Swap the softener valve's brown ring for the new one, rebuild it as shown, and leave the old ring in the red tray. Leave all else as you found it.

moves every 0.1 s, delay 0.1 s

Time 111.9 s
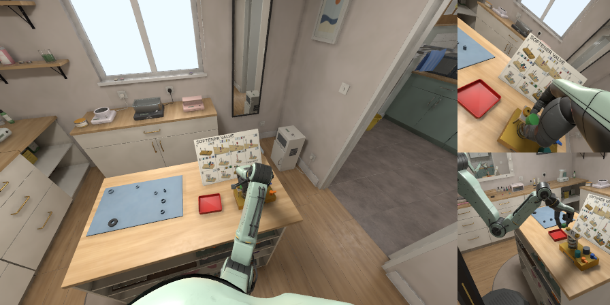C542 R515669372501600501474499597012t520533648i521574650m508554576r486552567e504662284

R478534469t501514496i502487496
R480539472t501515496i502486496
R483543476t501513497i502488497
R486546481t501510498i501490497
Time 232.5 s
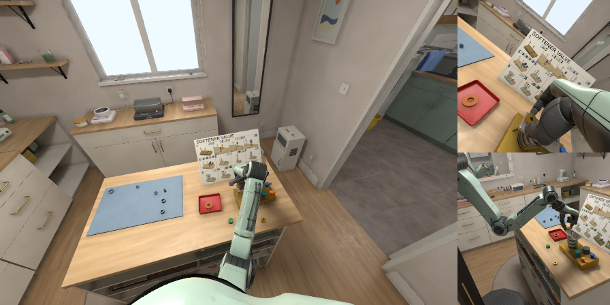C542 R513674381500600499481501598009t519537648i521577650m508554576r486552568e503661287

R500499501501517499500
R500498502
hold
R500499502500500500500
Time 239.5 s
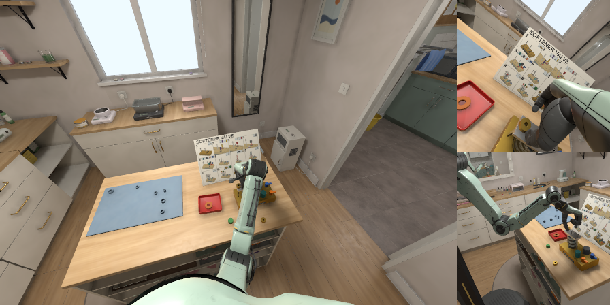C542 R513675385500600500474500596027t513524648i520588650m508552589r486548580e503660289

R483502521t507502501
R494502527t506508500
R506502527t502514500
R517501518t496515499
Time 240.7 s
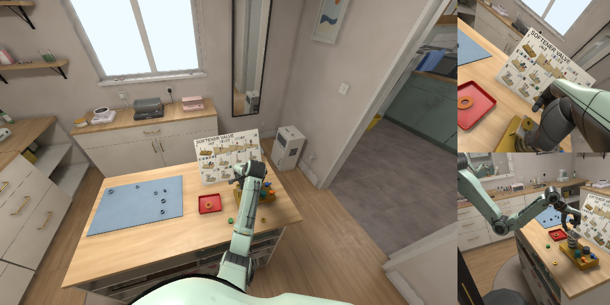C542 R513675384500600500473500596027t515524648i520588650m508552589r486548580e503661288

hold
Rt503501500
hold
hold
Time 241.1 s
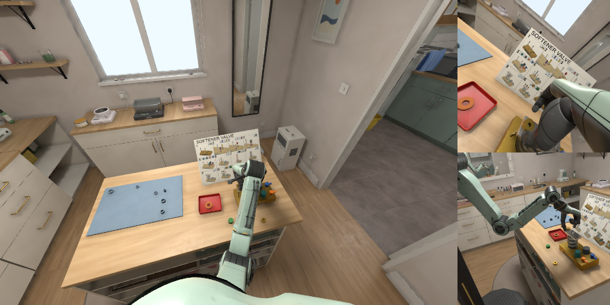C542 R512675384500600500473500596030t520521649i520588650m508552589r486548580e502661288

R494502504t501502499
R489502507t501503499
R488502509
R489502511t501507500
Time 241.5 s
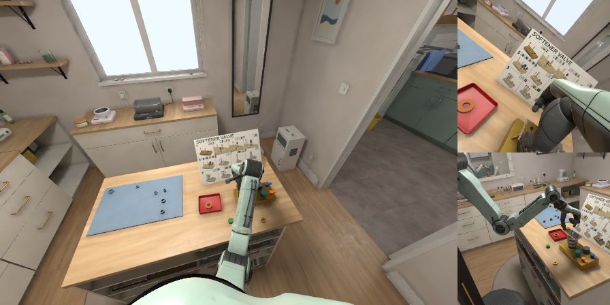C542 R509675386500600500473500596033t520518649i520588650m508552589r486548580e502660289

R492502514t500509500
R496501516t499511499
R501501517t497511499
R504503516t496507499
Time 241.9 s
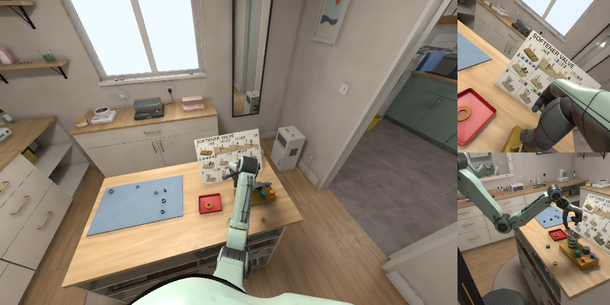C542 R507675390500600500474500596028t524523649i520588650m508552589r486548580e501659292

R508502513t493506499
R510502509t495501500
R511502505t499496500
R511501502t501495501
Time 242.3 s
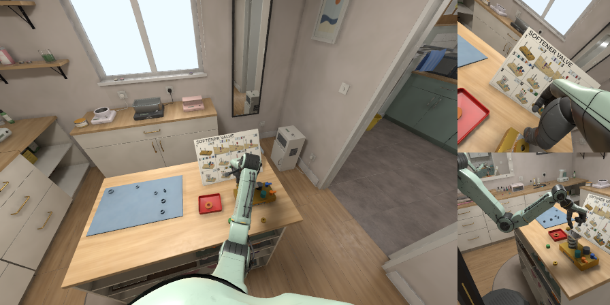C542 R510675394500600500473500596022t518529648i520588650m508552589r486548580e502657295

R510502497
R509502494t501496500
R506503490t501495500
R503502488t501494501
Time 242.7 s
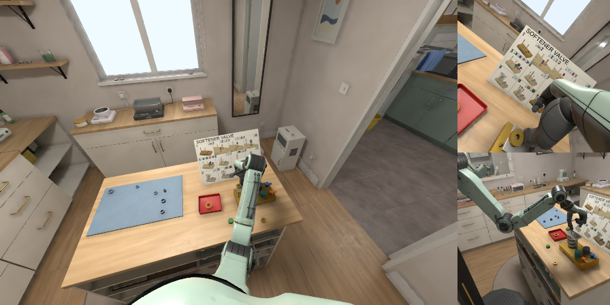C542 R514675392500600500473500596023t518528648i520588650m508552589r486548580e504657294

R499502487t502493501
R496502488t503493501
R492502491t505495501
R489502495
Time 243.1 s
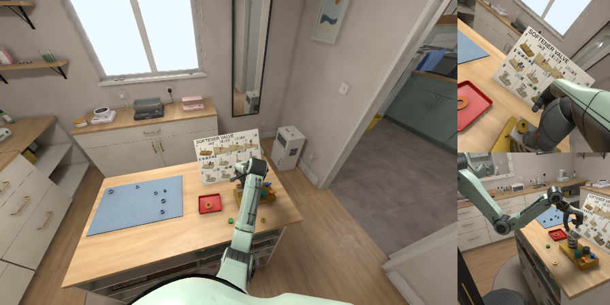C542 R514675387500600500473500596030t518521649i520588650m508552589r486548580e504659290

R488503499t504500500
R488502503t502503500
R489502507t502504499
R490502510t500506499
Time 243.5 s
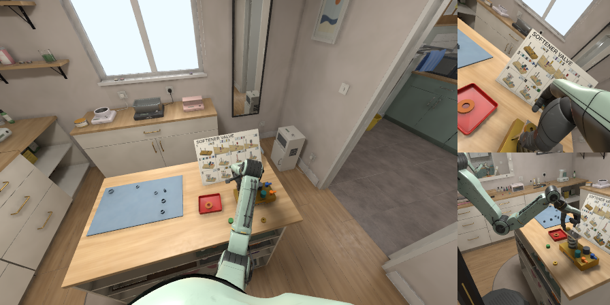C542 R509675386500600500473500596034t521517649i520588650m508552589r486548580e502660289

R493501513t500508499
R495501514t499510499
R493501507t497511499
R493502496t495509499
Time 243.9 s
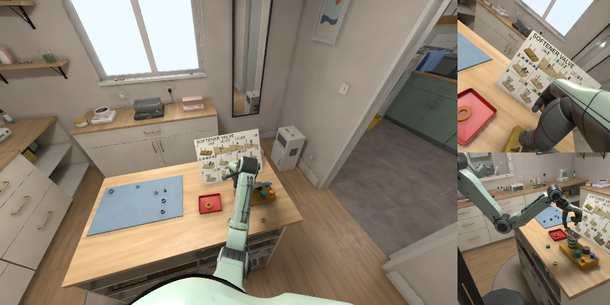C542 R506675389500600500474500596030t524521649i520588650m508552589r486548580e501659291

R503502487
R514502483t499498500
R520501486t500496501
R520502492499497500500t498495501
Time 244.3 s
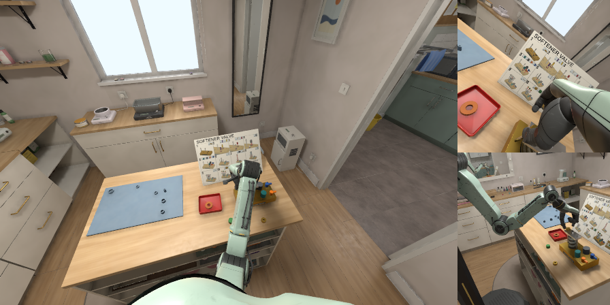C542 R509675383500600500474500596025t520526648i520588650m508552589r486548580e501661288

R512502499499483500500t499498500
R504502502499467500500
R500502502500458500500
R499502502500457501500
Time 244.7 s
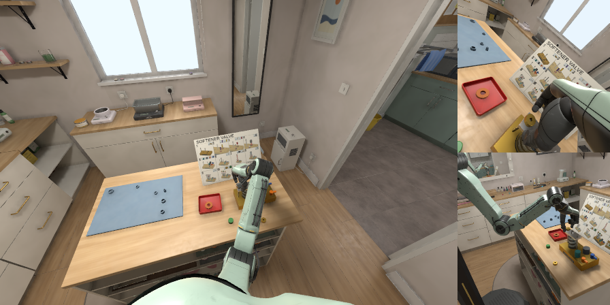C542 R513675382501600500443500582028t519523648i520588650m508552589r486548580e506659290

R500501502500470501500
hold
R499501502499498500500
R499502501
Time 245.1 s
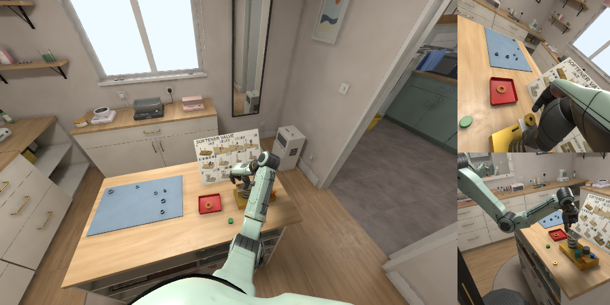C542 R513675382500600500418500557028t519523648i520588650m508552589r486548580e510653298

Rt500501500
Rt500504500i500496500
Rt500508500i500493500
Rt500510500i500490500
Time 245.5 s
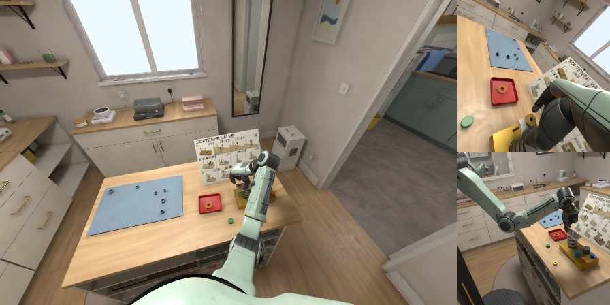C542 R513675382500600500418500557024t519526648i520586650m508552589r486548580e511653299

Rt500510500i501489500
Rt501500500i500498500
Rt501504499i501494498m500500498r500501498
Rt501509498i502490497m500499496r500500496
Rt501512497i502487497
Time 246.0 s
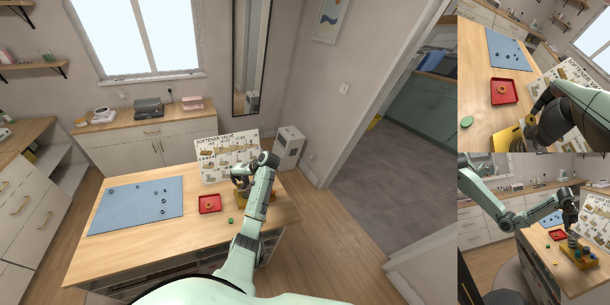C542 R513675382500600500418500557012t520534648i521577650m508553589r486548579e511653299

Rm500500496r500500496
R500501502500501500500t501512497i502487497m500500496r500500497
R500502502500516500500i502487496m500500496r500500497
R500502502500534500500m500500496r500501497
